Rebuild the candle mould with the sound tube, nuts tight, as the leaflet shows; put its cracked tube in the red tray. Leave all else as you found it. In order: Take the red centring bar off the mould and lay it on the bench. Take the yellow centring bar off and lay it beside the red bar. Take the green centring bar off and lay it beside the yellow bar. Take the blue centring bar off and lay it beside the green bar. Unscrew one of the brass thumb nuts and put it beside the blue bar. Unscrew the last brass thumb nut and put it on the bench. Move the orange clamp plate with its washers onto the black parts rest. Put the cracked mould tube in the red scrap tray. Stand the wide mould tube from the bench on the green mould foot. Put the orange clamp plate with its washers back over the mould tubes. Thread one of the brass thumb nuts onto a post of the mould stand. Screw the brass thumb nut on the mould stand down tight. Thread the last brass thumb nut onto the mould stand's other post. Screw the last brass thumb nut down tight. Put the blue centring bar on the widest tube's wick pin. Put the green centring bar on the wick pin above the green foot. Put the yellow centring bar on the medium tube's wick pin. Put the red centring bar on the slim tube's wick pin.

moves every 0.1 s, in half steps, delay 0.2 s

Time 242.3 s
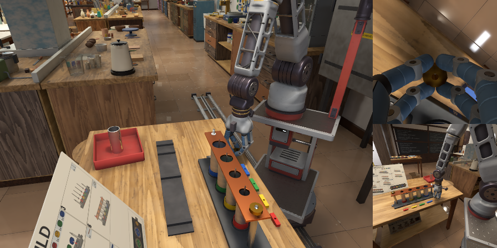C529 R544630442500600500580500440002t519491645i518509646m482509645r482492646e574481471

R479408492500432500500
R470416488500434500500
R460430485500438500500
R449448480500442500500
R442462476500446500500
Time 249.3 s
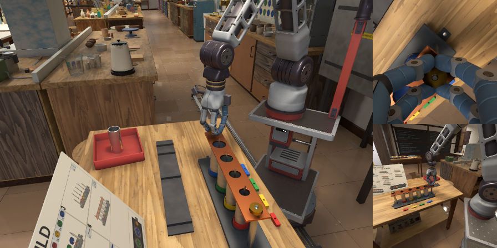C529 R520605433500600500560500580000t519494645i518507645m482507645r482494645e575479477

R500502500500400500500t499493501i500506501m500508501r500493501
R500500500500386500500t500498501i500502501m500504501r500497501
R500498500500382500500t500501500m500501500r500500501
R500500500500382500500i500499500m500499500r500501500
R500500500498382499500m500498500
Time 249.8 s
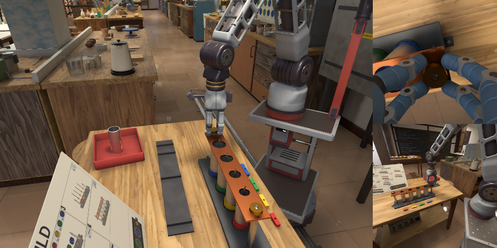C529 R520606433500600500494500600016t518483647i518515647m482516647r482484647e575479476

R500500500498382499500
R499498502500382500500
R500500500500382500500
R500500500500382500500
R500500500500382500500
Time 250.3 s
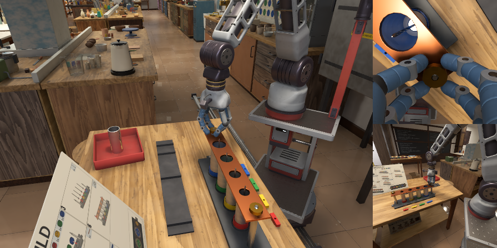C529 R520605433500600500408500540014t518485647i518515647m482515647r482485647e575479477

R500500500500382500500
R500500500500382500500
R500500500500382500500
R500498500500384500500
R500500500501384498500
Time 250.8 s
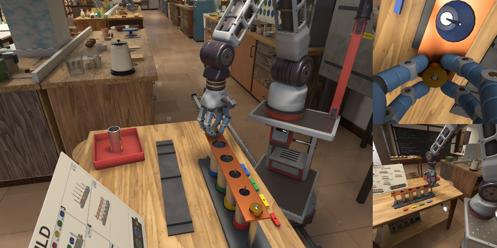C529 R520605433500600500422500437014t518485647i518515647m482515647r482485647e575479477

R500500500501382498500
R500500500500382500500
R500498500500382500500
R500500500500382500500
R500500500500382500500
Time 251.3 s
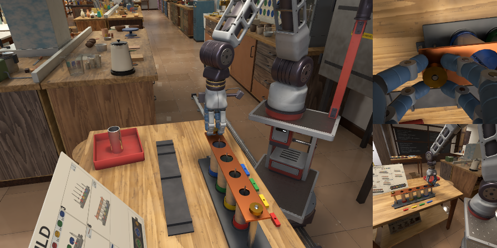C529 R520605433500600500520500402014t518485647i518515647m482515647r482485647e575479477

R500500500500382500500
R500500500500382500500
R500500500500382500500
R500500500500382500500
R500500500500390500500
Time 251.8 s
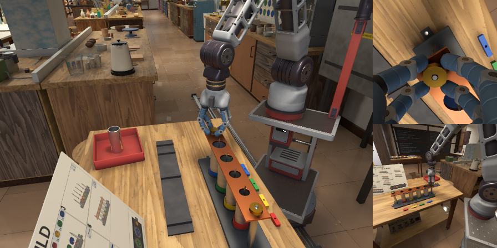C529 R520605433500600500596500473014t518485647i518515647m482515647r482485647e575479477

R500500500500432500500
R500500500500476500500
hold
hold
R500500500500504500500t500502500i500497500m500498500r500502500
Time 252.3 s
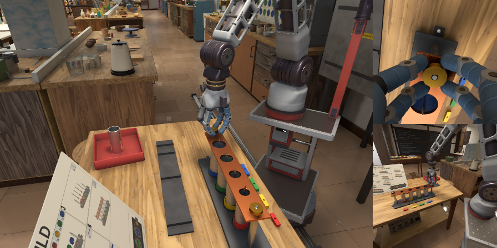C529 R520605433500600500589500545014t518485647i518515647m482515647r482485647e575479477

R500500500500510500500t500506500i500494500m500494500r500505500
R500500500500520500500r500505500
R500500500500536500500t500506500i500494500m500494500r500505500
R500500500500570500500t500500499i500497499m500499499r500506499
R500500500500602500500t500505498i500494498m500493497r500505498
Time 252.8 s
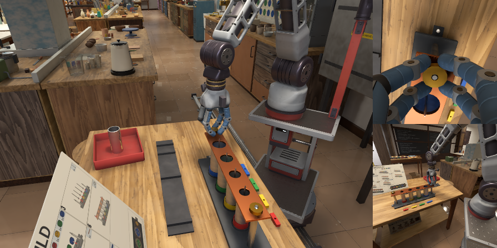C529 R520605433500600500592500538006t518489647i518511647m482512647r482489647e575479477

R500500500500614500500t500509496i500488495m500486494r500511495
R500500500500618500500t500513495i500484493m500482492r500515493
R500498500500618500500r500514493
R500498500500618500500i500487493
R500498500500618500500
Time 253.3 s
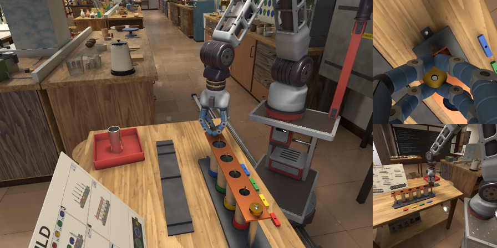C529 R520605433500600500588500453000t519494646i518505646m482506646r482494646e575479477

R500498500500618500500
R499498502500618500500
R501498503500618500500
R502498501500618500500
R502498501500618500500
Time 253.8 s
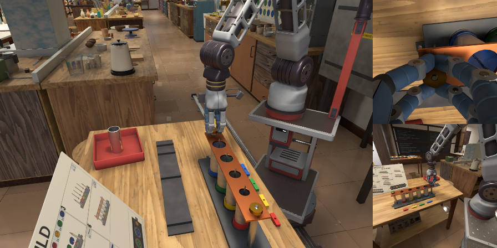C529 R520606433500600500499500400000t519495645i518505646m482506646r482494646e575479477

R500498500500618500500
R502498501500618500500
R502498501500618500500
R502498501500618500500
R502498501500618500500
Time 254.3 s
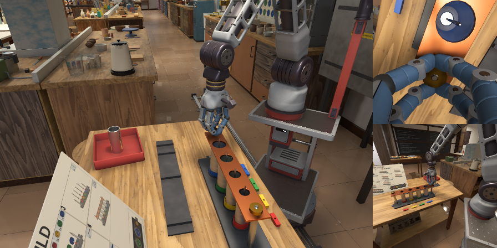C529 R520606433500600500411500455000t519495645i518505646m482506646r482494645e575479477

R502498501500618500500
R502498501500618500500
R500498500500618500500
R500498500500618500500
R500498500500618500500
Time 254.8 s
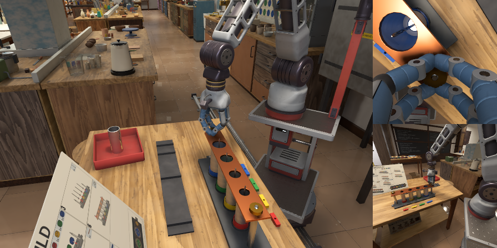C529 R520606433500600500419500559000t519495645i518505646m482506646r482494645e575479477

R500498500500618500500
R500498500500618500500
R500498500500618500500
R500498500500610500500
R500498500500570500500
